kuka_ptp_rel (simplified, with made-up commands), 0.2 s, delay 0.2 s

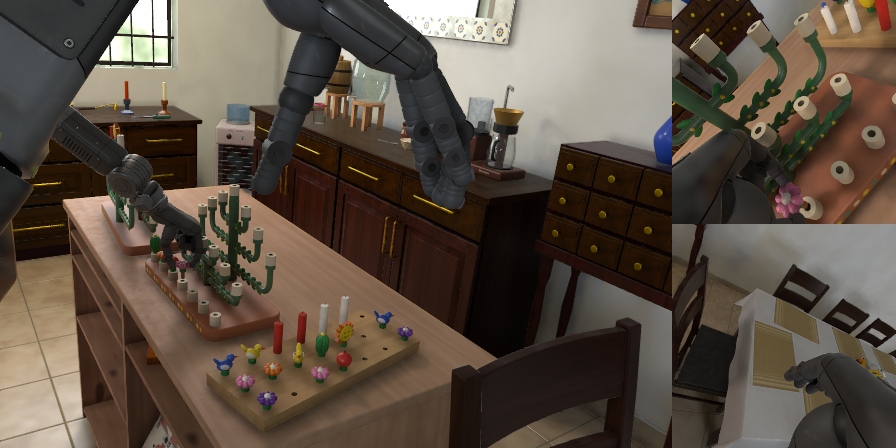R joints 116 54 -63 90 -96 109 -146, 438 -319 535, 0 0 -100, 100 0 0, 96, tips 15 -12 123, 21 106 124, 4 106 125, -13 107 122, -28 104 102. L joints 49 113 -87 117 59 -18 40, 269 538 94, -1 0 -100, -98 -18 1, 16, tips 15 -24 124, 16 -67 125, 7 -45 63, -10 -43 56, -22 -42 51. Torso joints 373. Base. Camera 352 -688 637, 19 92 -34, 98 -17 8

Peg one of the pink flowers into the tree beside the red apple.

L: PTP_REL {A1 0.73, A2 -0.57, A3 -1.05, A4 -0.28, A5 -1.52, A6 0.02, A7 1.16}
L: GRIP(1.1)
